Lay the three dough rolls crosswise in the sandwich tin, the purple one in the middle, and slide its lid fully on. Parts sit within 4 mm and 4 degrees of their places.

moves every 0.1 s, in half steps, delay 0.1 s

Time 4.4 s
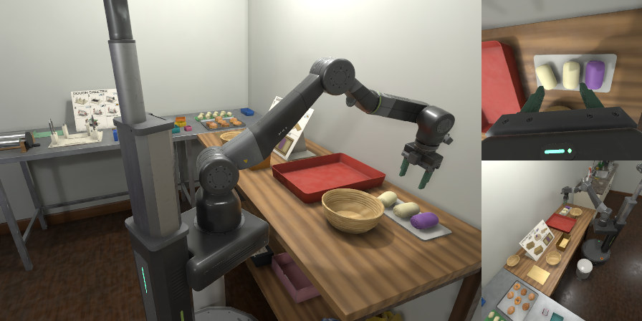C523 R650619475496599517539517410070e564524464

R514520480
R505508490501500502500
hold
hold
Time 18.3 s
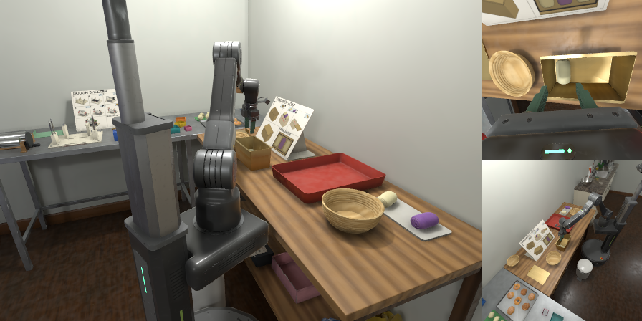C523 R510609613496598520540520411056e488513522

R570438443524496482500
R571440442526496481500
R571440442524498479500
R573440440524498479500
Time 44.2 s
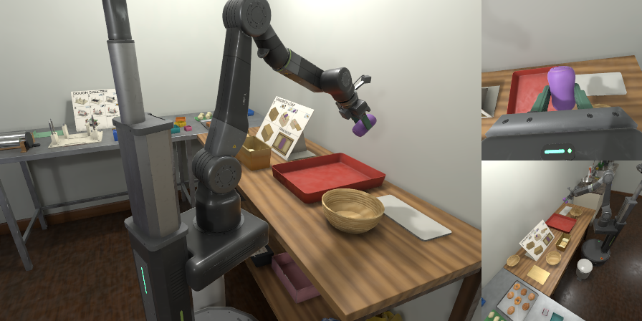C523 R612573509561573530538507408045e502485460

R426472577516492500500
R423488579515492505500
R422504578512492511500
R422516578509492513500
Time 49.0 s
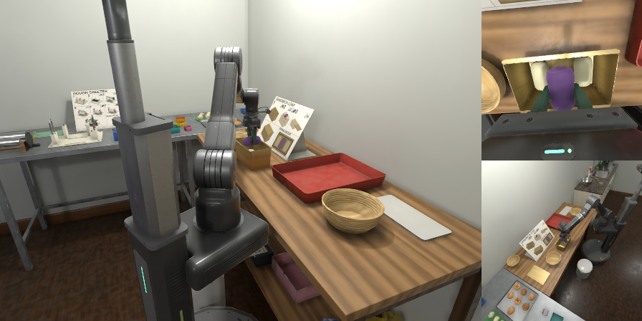C523 R512626603500600500538500408045e488519527

R500562497
R500550497
R500536497
R500526497
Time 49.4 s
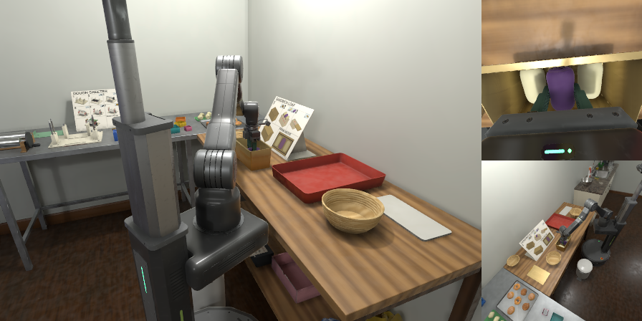C523 R512641603500600500538500407045e489526533

R500520497
R500518497
hold
hold
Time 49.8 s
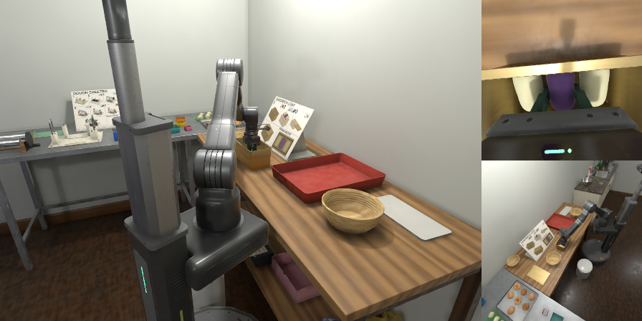C523 R512646603500600500538500407045e489529535

R500496497
hold
R500498497500500500511
hold
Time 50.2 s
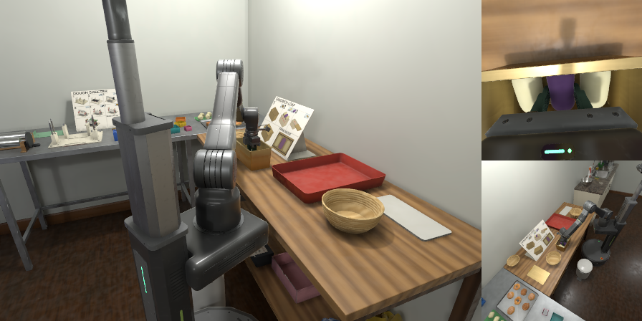C523 R512647603500600500538500407045e489529535

hold
hold
hold
hold
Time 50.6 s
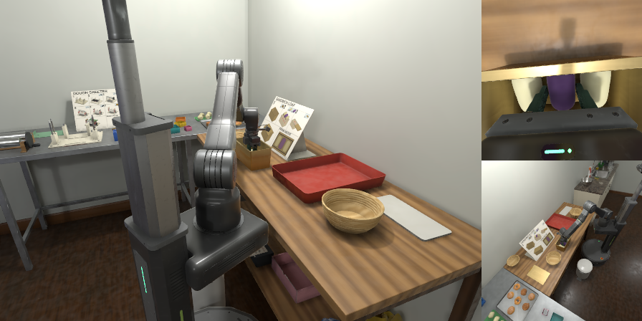C523 R512647603500600500538500407056e489529535

R499496498
R499478498
R500458497
R500444497
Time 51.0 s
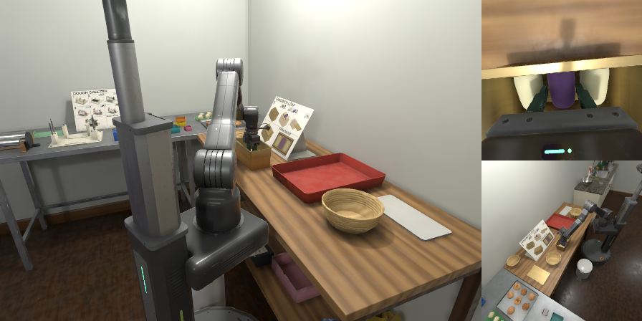C523 R512644603500600500538500407056e489528534

R500438497
R500426497
R500416497
R500420497
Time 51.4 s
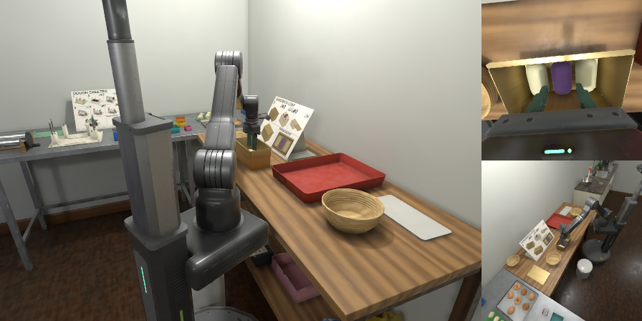C523 R512629603500600500538500408056e489522529

R500434497
R500448497
R500462497
R500478497
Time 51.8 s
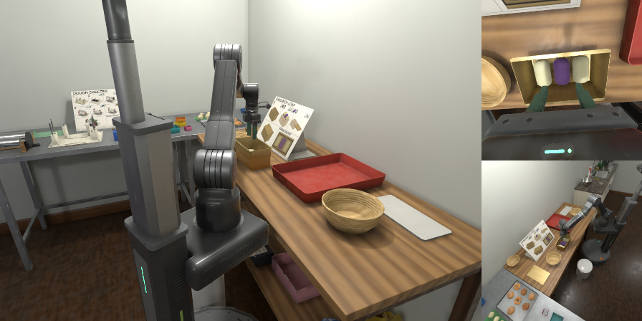C523 R512616603500600500538500407056e488516524

R499490498
hold
R500498497
hold
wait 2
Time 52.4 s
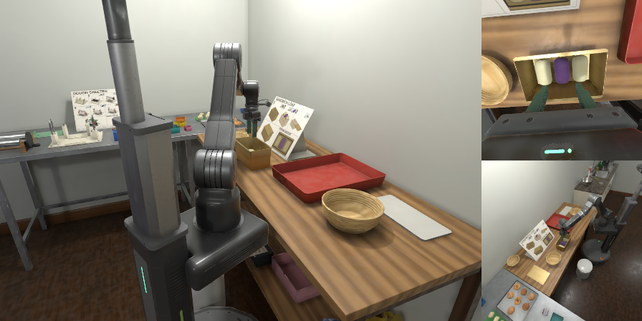C523 R512614603500600500538500407056e488515523

B498503499
B494507498
B490513497
B486519496
B482524495
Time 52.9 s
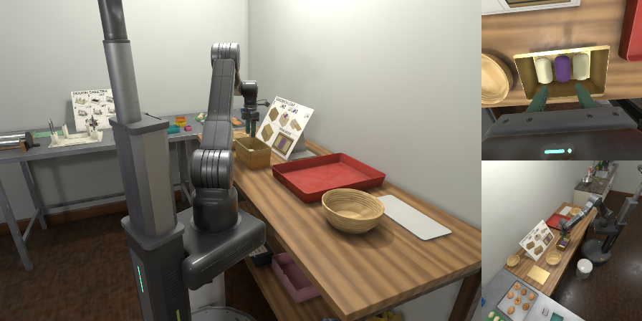C523 R510614603500600500537500407056e485515524

B478528494
B475533493
B472537491
B468541490
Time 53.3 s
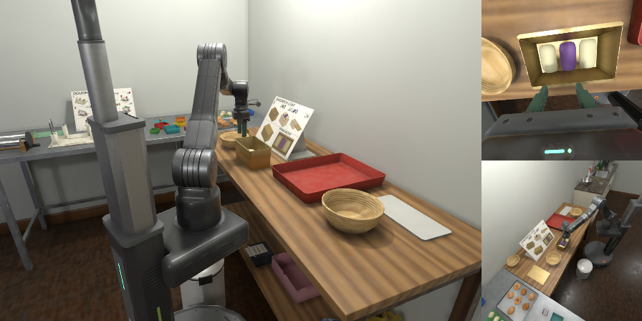C523 R498614605500600500536500407056e471515526

B465545490
B463548490
B462551489
B460553488
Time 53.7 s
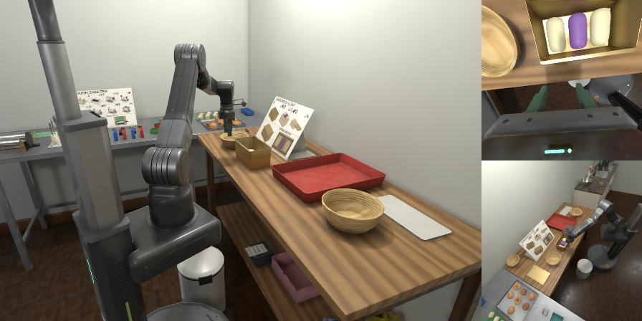C523 R478614608500600500533500406056e450515529

B458555487
B457556487
B456558487
B456558487
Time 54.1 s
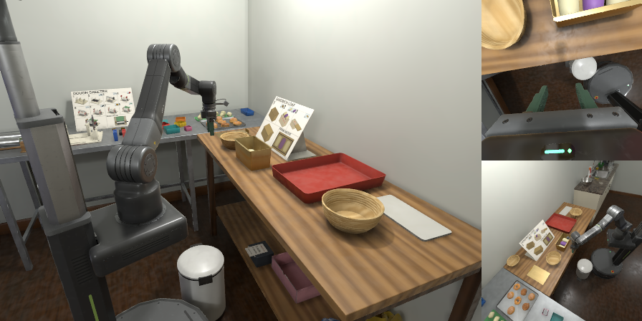C523 R455614612500600500529500404056e424515535

B457558487
B457557487
B458555488
B459553488
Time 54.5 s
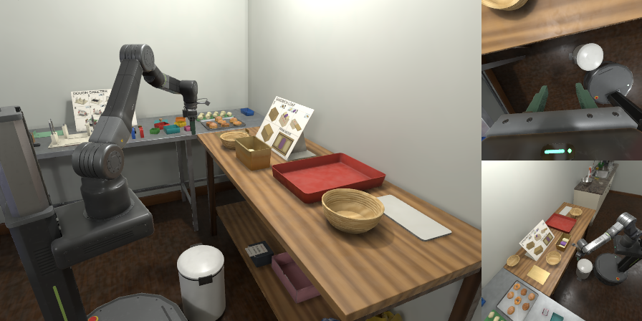C523 R431614618500600500525500403056e397515542

B461552488
B463549489
B465546490
B467542491
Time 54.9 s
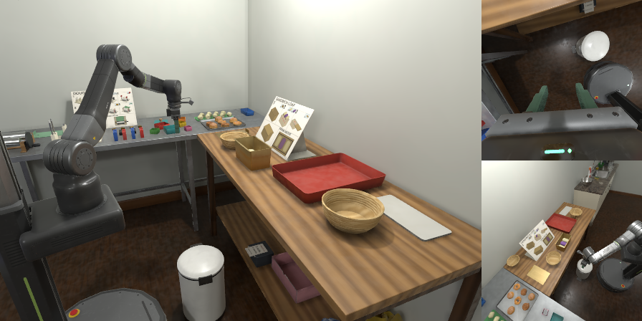C523 R409614624500600500522500402056e372515549

B470538491
B474534492
B478530493
B481525495
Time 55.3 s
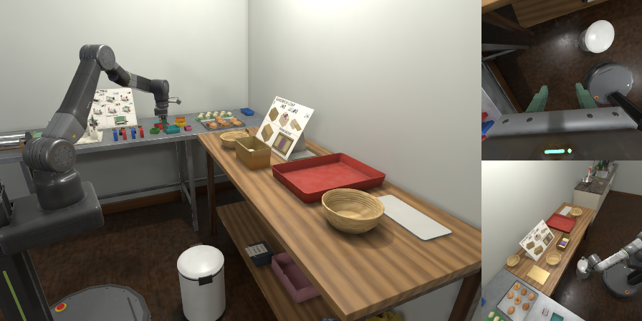C523 R393614629500600500519500402056e354515555

B485520496
B489514496
B493509497
hold
